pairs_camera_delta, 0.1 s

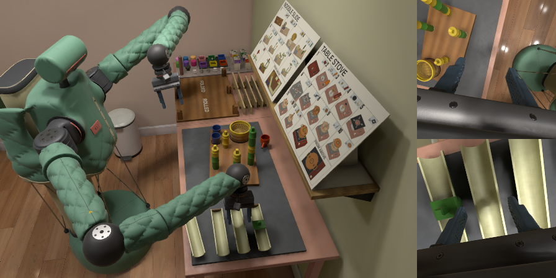R 120 317 1232, 7 89 45, -99 10 -5, 66. L -152 -151 1334, 22 86 45, -97 22 6, 66. Camera 1155, -4 -75 -66

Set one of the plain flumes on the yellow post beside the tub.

R: position x=+2 y=+24 z=+12 rotation rx=-0.1 ry=+0.0 rz=+0.0 | L: position x=+0 y=+0 z=+0
